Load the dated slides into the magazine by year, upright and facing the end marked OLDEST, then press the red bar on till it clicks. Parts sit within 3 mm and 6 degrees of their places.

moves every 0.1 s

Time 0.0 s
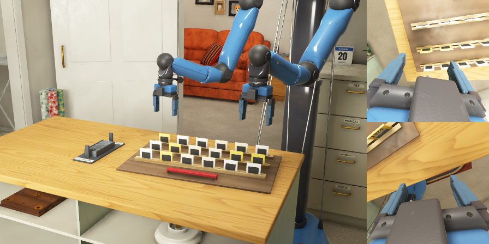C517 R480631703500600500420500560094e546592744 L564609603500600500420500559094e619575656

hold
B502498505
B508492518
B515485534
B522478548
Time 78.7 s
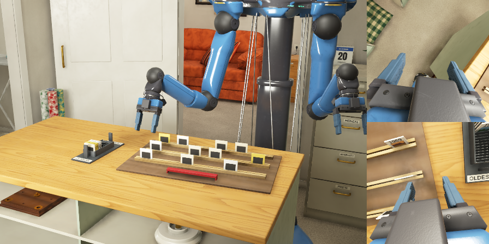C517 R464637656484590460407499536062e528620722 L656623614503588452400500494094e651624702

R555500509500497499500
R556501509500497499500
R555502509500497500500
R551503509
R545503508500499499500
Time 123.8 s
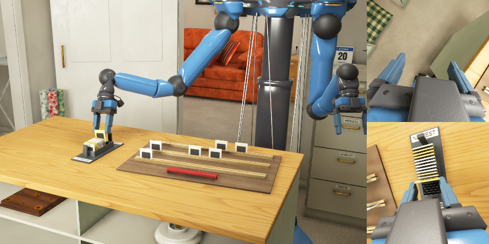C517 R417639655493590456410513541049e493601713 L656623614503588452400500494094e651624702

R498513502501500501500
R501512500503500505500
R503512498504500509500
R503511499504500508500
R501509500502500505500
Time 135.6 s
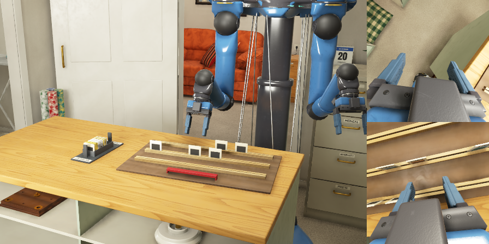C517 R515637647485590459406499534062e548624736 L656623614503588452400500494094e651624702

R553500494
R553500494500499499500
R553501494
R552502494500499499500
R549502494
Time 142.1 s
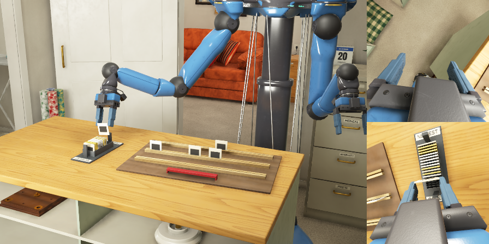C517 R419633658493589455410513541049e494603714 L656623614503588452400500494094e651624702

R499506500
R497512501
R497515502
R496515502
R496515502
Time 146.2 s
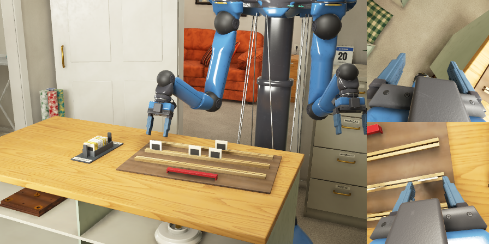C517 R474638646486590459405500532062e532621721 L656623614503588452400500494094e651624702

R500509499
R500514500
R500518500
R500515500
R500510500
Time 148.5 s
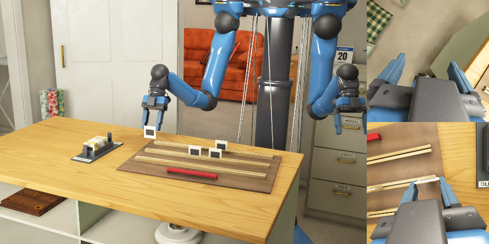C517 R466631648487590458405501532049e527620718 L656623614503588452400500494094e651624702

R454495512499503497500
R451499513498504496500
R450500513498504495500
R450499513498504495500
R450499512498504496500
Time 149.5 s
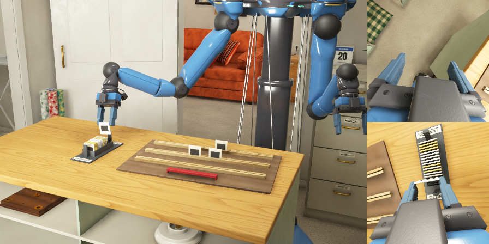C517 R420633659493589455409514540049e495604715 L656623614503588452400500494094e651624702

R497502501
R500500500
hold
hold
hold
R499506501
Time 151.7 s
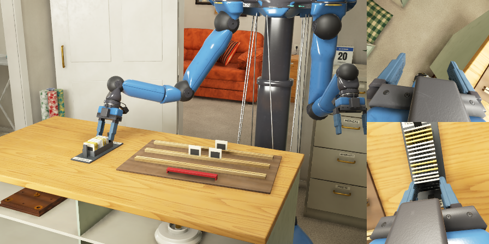C517 R419647660483590461409500541050e501608715 L656623614503588452400500494094e651624702

hold
hold
hold
R501498500
R500493500
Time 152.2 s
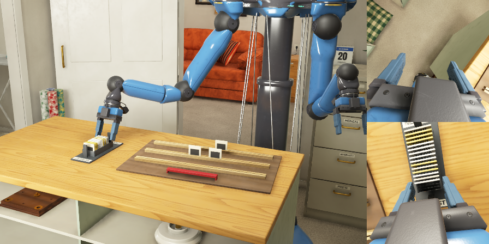C517 R419647660483590461409500541062e501608715 L656623614503588452400500494094e651624702

R501487500
R503479499
R508475498
R522481493
R536492489
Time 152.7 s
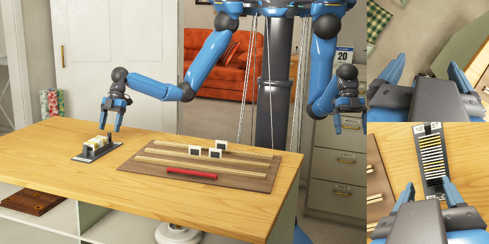C517 R426637658483590461409500541062e502609715 L656623614503588452400500494094e651624702

R546499486
R550500485500499500500
R551500484
R551500484499498500500
R551501485
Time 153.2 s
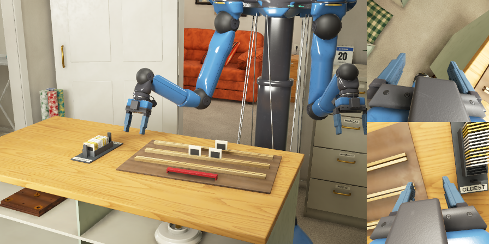C517 R450637650483590460408500539062e520617716 L656623614503588452400500494094e651624702

R551500485500498499500
R551500484500497499500
R551500484
R551500485500498500500
R550500485500498500500
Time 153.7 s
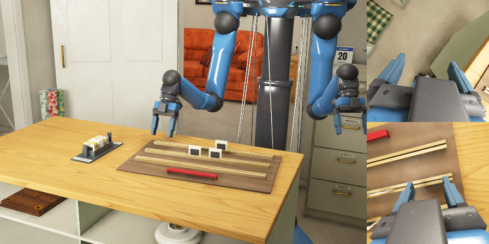C517 R482637641484590460407499536062e534621720 L656623614503588452400500494094e651624702

R550500485500498500500
R551500484500497499500
R551500484
R551500485500498500500
R551500485
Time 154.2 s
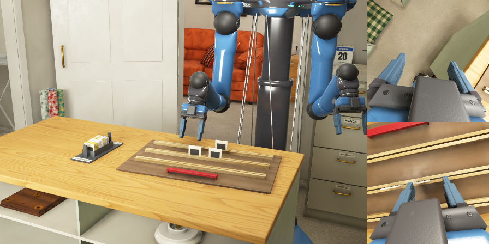C517 R510637633485590459405499533062e542623723 L656623614503588452400500494094e651624702

R550501485
R546502486499499499500
R540503488
R528503491
R517501494
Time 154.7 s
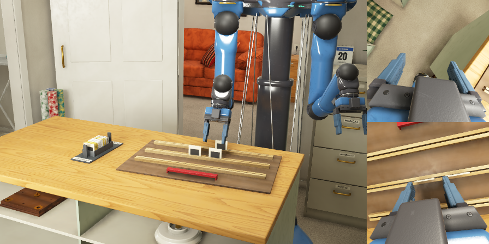C517 R531638627486590459405500532062e546623722 L656623614503588452400500494094e651624702

R508500498
hold
hold
hold
R500504500
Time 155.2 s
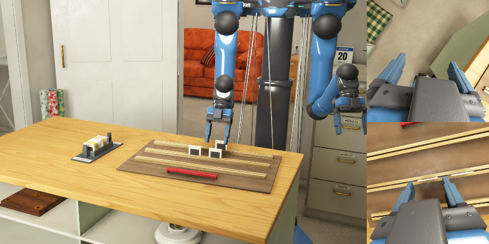C517 R532638627486590458405500532062e547623722 L656623614503588452400500494094e651624702

R500508500
R500514500
R500518500
R500515500
R501509500
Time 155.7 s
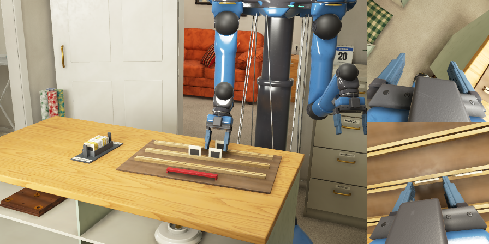C517 R532646627486590459405500532062e547623724 L656623614503588452400500494094e651624702

R501504500
hold
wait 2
R500500501500500500483
hold
hold
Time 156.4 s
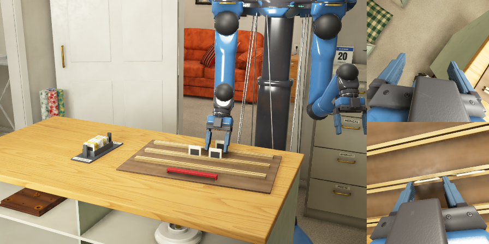C517 R532647627486590459405500532062e547623725 L656623614503588452400500494094e651624702

hold
hold
hold
R500499500
R500498500500500500495
R500495500
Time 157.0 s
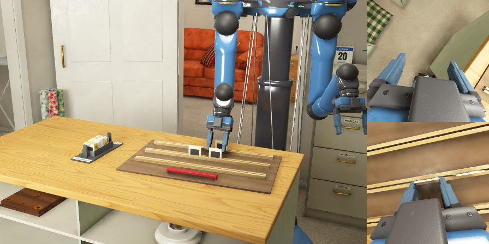C517 R532647627486590459405500532049e547623725 L656623614503588452400500494094e651624702

R500489500
R498479500
R496467501
R487467504
R472477509
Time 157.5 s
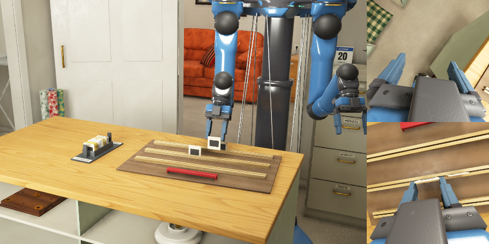C517 R530634628486590458405500532049e546622720 L656623614503588452400500494094e651624702

R459488513
R452496515500501499500
R449499516500502499500
R449500517500502499500
R450500516499502498500
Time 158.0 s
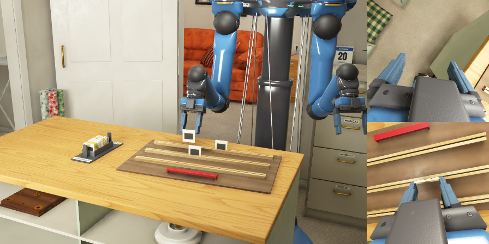C517 R504631635488590458406502533049e540622720 L656623614503588452400500494094e651624702

R450499516
R449499516499502499500
R449500516499502498500
R449500516499502498500
R450500516499502498500
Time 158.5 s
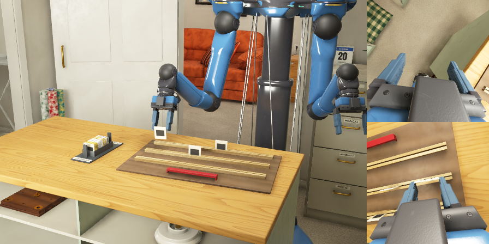C517 R476631644490590457407507536049e529620718 L656623614503588452400500494094e651624702

R450500516499502498500
R450499516499502498500
R450499517499502498500
R450500517500502499500
R449500516500502499500
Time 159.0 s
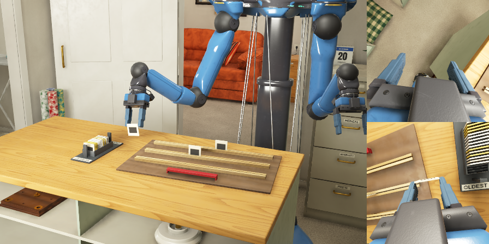C517 R451631652493589455408512538049e513614716 L656623614503588452400500494094e651624702

R449499516
R452499516499501500500
R457500514
R466502511
R479504507
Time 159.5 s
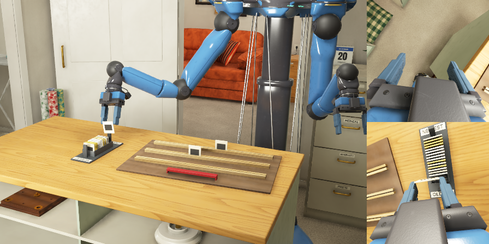C517 R424631660494589455409514540049e497605716 L656623614503588452400500494094e651624702

R490504503
R497502501
hold
hold
hold
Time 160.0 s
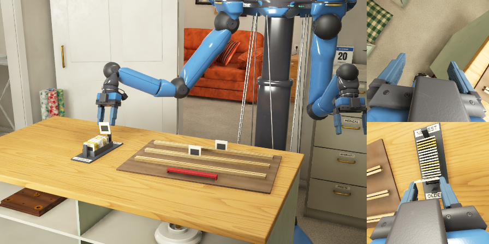C517 R420633661493589455409513540049e495604716 L656623614503588452400500494094e651624702

hold
R499506501
R498512502501500500500
R498514502
R497515502
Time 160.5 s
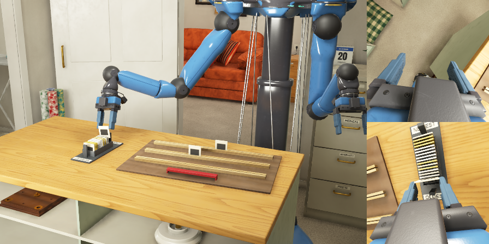C517 R419638662493589456409513540049e496605716 L656623614503588452400500494094e651624702

R496515502
R497514501500500501500
R500512500502500505500
R503512499504500509500
R503510499504500509500
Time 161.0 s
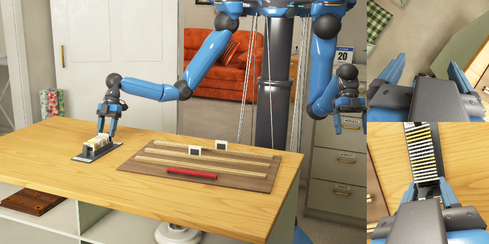C517 R419645662485590459408503540049e499607717 L656623614503588452400500494094e651624702

R502509500502500505500
R501506500
R500502500
hold
hold
R500500500500500501513
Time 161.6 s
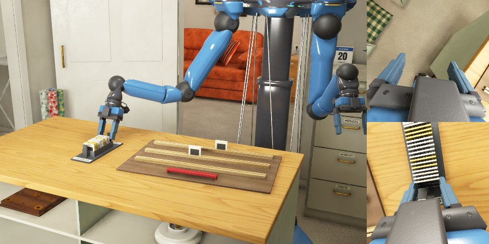C517 R419647662483590460408500540049e502609717 L656623614503588452400500494094e651624702

hold
hold
hold
R500498500
R500493500
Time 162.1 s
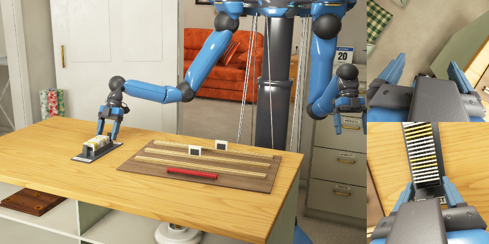C517 R419647662482590460408500540062e502609717 L656623614503588452400500494094e651624702

R501487500
R504479499
R510474497
R524482492
R538494488
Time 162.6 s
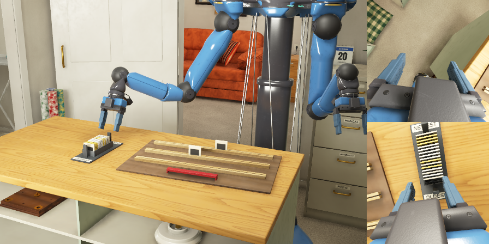C517 R425637660482590460408499540062e504610716 L656623614503588452400500494094e651624702

R547499485500499499500
R551500484
R552500484500498500500
R552500483500498500500
R552500483500497499500
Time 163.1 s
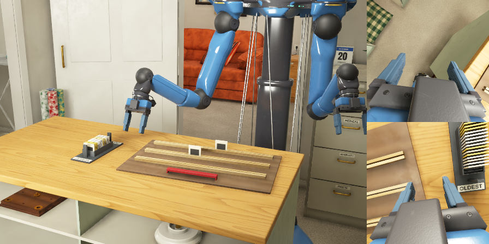C517 R452637652483590459408499538062e521618718 L656623614503588452400500494094e651624702

R552501484
R552501483500498499500
R552500483500497499500
R552500484500497500500
R552500484500498500500
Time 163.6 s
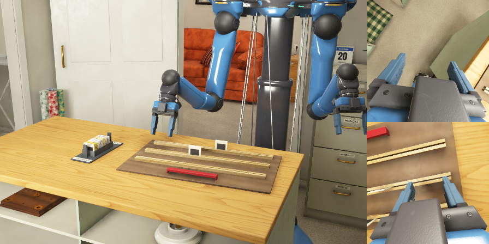C517 R481637643485590459406499534062e535622721 L656623614503588452400500494094e651624702

R552500484500498499500
R550501484
R547502485
R542502487500499500500
R530503491
